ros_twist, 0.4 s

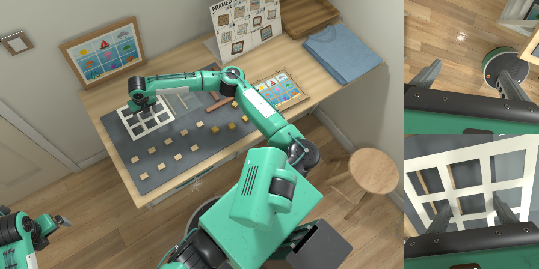R 685 -3 73, 1 0 -100, -17 -98 0, 77. L 423 522 266, 0 0 -100, 0 -100 0, 110. Base. Camera 75 247 1188, 29 -30 -91, -67 -74 3

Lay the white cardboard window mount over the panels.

right_twist: {linear: {x: -0.107, y: -0.213, z: -0.001}, angular: {x: 0.00, y: 0.00, z: -0.02}}
right_gripper: {position: 0.075}
left_twist: {linear: {x: 0.000, y: 0.000, z: 0.000}, angular: {x: 0.00, y: 0.00, z: 0.00}}
left_gripper: {position: 0.110}
cmd_vel: {linear: {x: 0.000, y: 0.000}, angular: {z: 0.000}}
